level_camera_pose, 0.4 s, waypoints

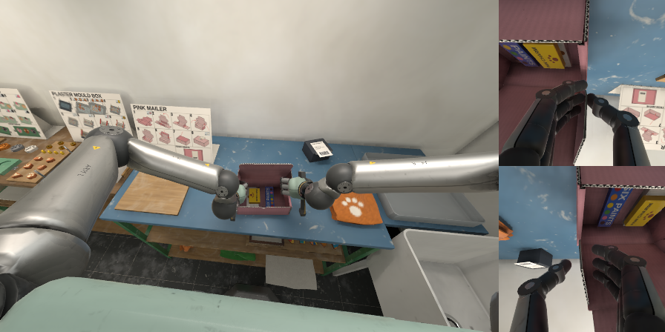R 174 570 399, -7 73 68, -99 0 -11, 32, tips 0 -26 145, 23 24 147, 0 24 146, -23 24 147. L -51 604 401, 8 68 73, -99 1 11, 0, tips 0 14 143, 23 -1 144, 0 -3 145, -23 -6 145. Base. Head 6 49. Camera 1540, 0 76 65, 100 0 0
R544643350493573568401500489032t500500500i500500500m500500500r500500500 L487651350508568573401501511000t500500500i500500500m500500500r500500500 B500500500 E500500

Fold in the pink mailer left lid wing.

R543643350493573568401500489032 L487652350508569572401500511000t500494498i500499500m500504498r500503499 E501500
